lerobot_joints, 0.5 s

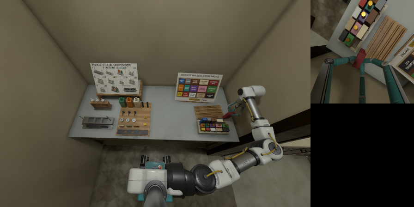R joints 79 73 -75 77 86 -93 -2, 522 -647 173, -2 0 -100, 100 9 -2, 14, tips 0 -28 200, 6 3 200, -5 3 200. Torso joints 411. Base. Camera 54 -11 1099, 50 2 -87, 3 -100 -1
{"j1.pos": 78.5, "j2.pos": 73.1, "j3.pos": -75.2, "j4.pos": 76.6, "j5.pos": 85.8, "j6.pos": -93.0, "j7.pos": -2.0, "grip.pos": 8, "thumb_x.pos": 0.0, "thumb_y.pos": -27.8, "thumb_z.pos": 200.3, "index_x.pos": 5.7, "index_y.pos": 3.1, "index_z.pos": 199.9, "middle_x.pos": -5.1, "middle_y.pos": 3.3, "middle_z.pos": 199.7, "t1.pos": 410.9, "forward.pos": 0.0, "left.pos": 0.0, "turn_left.pos": 0.0}

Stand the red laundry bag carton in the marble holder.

{"j1.pos": 74.7, "j2.pos": 81.4, "j3.pos": -75.0, "j4.pos": 90.6, "j5.pos": 87.6, "j6.pos": -90.0, "j7.pos": 9.1, "grip.pos": 0, "thumb_x.pos": 0.0, "thumb_y.pos": -14.8, "thumb_z.pos": 197.6, "index_x.pos": -1.5, "index_y.pos": -5.1, "index_z.pos": 196.3, "middle_x.pos": 2.1, "middle_y.pos": -6.3, "middle_z.pos": 195.9, "t1.pos": 410.9, "forward.pos": 0.0, "left.pos": -0.1, "turn_left.pos": 0.0}
